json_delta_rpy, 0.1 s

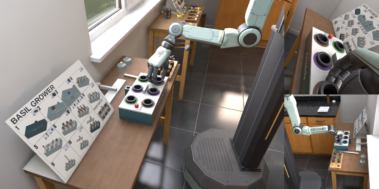R 510 41 98, 3 0 -100, 70 72 2, 43, tips 20 23 148, 31 85 150, 8 86 150, -13 51 67. Base. Camera 539 1018 730, 5 -80 -60, -100 -5 -1

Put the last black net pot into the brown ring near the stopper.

{"arm": {"grip": 0.39, "thumb": {"thumb_x": 0.2, "thumb_y": -1.2, "thumb_z": 0.1}}}
